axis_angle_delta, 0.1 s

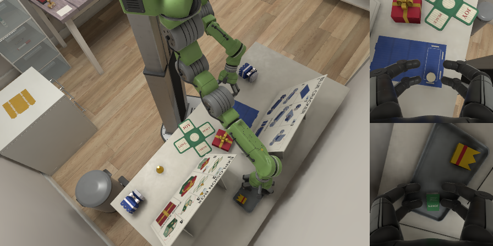R 455 -545 5, -1 -13 -99, -100 1 1, 37, tips 18 -27 131, 18 26 131, -18 26 131, -18 -26 130. L 233 -127 72, -11 -50 -86, -98 21 0, 40, tips 18 28 131, 18 -28 131, -18 -28 130, -18 28 130. Base. Camera 292 -819 1183, -18 41 -90, 97 23 -9

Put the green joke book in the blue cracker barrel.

right position: 0.0 0.0 -0.1; gripper: 3.3; thumb: 0.0 0.3 0.0; index: 0.0 -0.3 0.0; middle: 0.0 -0.3 0.0; ring: 0.0 0.3 0.0
left position: 0.0 0.0 0.0; gripper: 3.9; thumb: 0.0 -0.1 0.0; index: 0.0 0.0 0.0; middle: 0.0 0.0 0.0; ring: 0.0 0.0 0.0
base: 0.0 0.0 0.0
